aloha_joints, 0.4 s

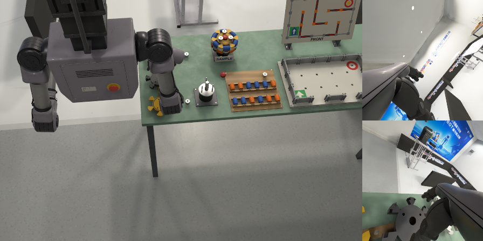R joints -11 7 102 36 -68 -54, 374 -224 882, 0 0 -100, 64 77 0, 96, tips 15 -12 123, 26 106 124, 5 106 125, -11 40 66, -27 38 60. L joints -18 8 124 158 24 -167, 484 216 1104, 71 25 -65, -69 12 -71, 96, tips 15 12 123, 26 -105 124, 5 -106 125, -16 -106 122, -40 -102 103. Torso joints 647. Base. Camera -929 -199 2556, 51 -6 -86, -10 -100 1
[-0.317, 0.134, 2.170, 2.757, 0.425, -2.908, 1.00, 0.015, 0.012, 0.123, 0.026, -0.105, 0.124, 0.005, -0.106, 0.125, -0.016, -0.106, 0.122, -0.040, -0.102, 0.103, -0.184, 0.120, 1.786, 0.630, -1.189, -0.940, 1.00, 0.015, -0.012, 0.123, 0.026, 0.106, 0.124, 0.005, 0.106, 0.125, -0.011, 0.040, 0.066, -0.027, 0.038, 0.060, 0.647, 0.000, 0.000, 0.000]

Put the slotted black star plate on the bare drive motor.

[-0.315, 0.139, 2.185, 2.771, 0.442, -2.920, 1.00, 0.015, 0.012, 0.123, 0.026, -0.105, 0.124, 0.005, -0.106, 0.125, -0.016, -0.106, 0.122, -0.040, -0.102, 0.103, -0.187, 0.122, 1.807, 0.627, -1.203, -0.927, 1.00, 0.015, -0.012, 0.123, 0.026, 0.105, 0.124, 0.005, 0.106, 0.125, -0.011, 0.040, 0.066, -0.027, 0.038, 0.060, 0.632, 0.000, 0.000, 0.000]
